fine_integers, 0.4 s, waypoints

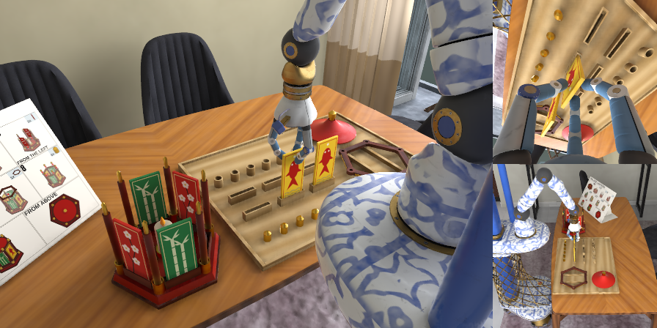R 422 14 883, 1 0 -100, 100 0 1, 25, tips 0 -21 146, 17 10 146, -17 10 146. Base. Camera -162 483 1366, 71 -42 -57, -52 -86 -1
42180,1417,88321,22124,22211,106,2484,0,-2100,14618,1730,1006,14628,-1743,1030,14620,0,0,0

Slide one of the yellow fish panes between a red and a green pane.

42012,1355,88187,22125,22207,109,1116,0,-1403,14615,1053,660,14632,-1209,744,14626,1,-9,0
